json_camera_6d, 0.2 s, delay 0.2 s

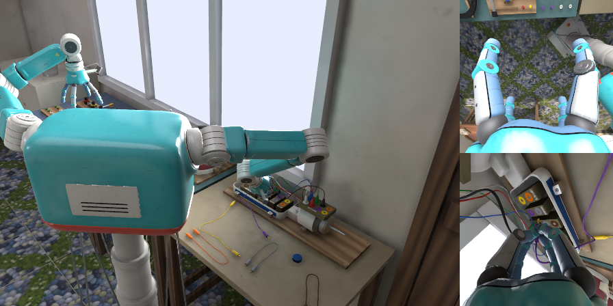R 154 158 1553, 44 42 79, -81 -20 56, 1, tips 0 0 122, 6 0 125, 0 14 122, -12 0 121. L -566 -199 1465, -1 86 51, 100 4 -4, 126, tips 0 73 123, 73 0 123, 0 -73 123, -73 0 123. Base. Camera 1046, 2 -86 -50
{"right": {"position": [0.154, 0.158, 1.553], "rotation": [-0.391, 0.885, -0.254, -0.808, -0.197, 0.555], "gripper": 0.001, "thumb": [0.000, 0.000, 0.122], "index": [0.006, 0.000, 0.125], "middle": [0.000, 0.014, 0.122], "ring": [-0.012, 0.000, 0.121]}, "left": {"position": [-0.566, -0.199, 1.465], "rotation": [0.053, -0.505, 0.862, 0.998, 0.039, -0.038], "gripper": 0.126, "thumb": [0.000, 0.073, 0.123], "index": [0.073, 0.000, 0.123], "middle": [0.000, -0.073, 0.123], "ring": [-0.073, 0.000, 0.123]}, "base": [0.000, 0.000, 0.000]}

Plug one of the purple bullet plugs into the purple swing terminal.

{"right": {"position": [0.191, 0.150, 1.591], "rotation": [-0.766, 0.641, 0.045, -0.518, -0.657, 0.547], "gripper": 0.000, "thumb": [0.000, 0.022, 0.103], "index": [-0.031, 0.000, 0.091], "middle": [0.000, -0.017, 0.098], "ring": [0.017, 0.000, 0.098]}, "left": {"position": [-0.566, -0.199, 1.465], "rotation": [0.053, -0.504, 0.862, 0.998, 0.040, -0.038], "gripper": 0.126, "thumb": [0.000, 0.073, 0.123], "index": [0.073, 0.000, 0.123], "middle": [0.000, -0.073, 0.123], "ring": [-0.073, 0.000, 0.123]}, "base": [0.000, 0.000, 0.000]}
